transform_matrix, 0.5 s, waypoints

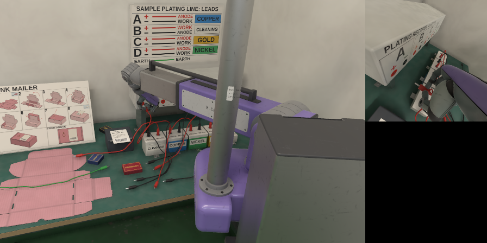R 591 426 192, 13 23 -96, 36 -92 -17, 0, tips 19 38 105, 19 57 104, 7 33 70, -8 29 64, -17 31 56. Base. Camera -673 276 819, 88 -1 -47, 2 -100 5
matrix: 0.925 0.356 0.133 0.591 0.319 -0.918 0.235 0.426 0.206 -0.175 -0.963 0.192; gripper: 0.000; thumb: 0.019 0.038 0.105; index: 0.019 0.057 0.104; middle: 0.007 0.033 0.070; ring: -0.008 0.029 0.064; little: -0.017 0.031 0.056
base: 0.000 0.000 0.000

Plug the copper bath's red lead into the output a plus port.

matrix: 0.890 0.439 0.123 0.641 0.401 -0.882 0.247 0.443 0.217 -0.171 -0.961 0.180; thumb: 0.021 0.058 0.087; index: 0.023 0.042 0.094; ring: -0.008 0.029 0.063; little: -0.016 0.031 0.057
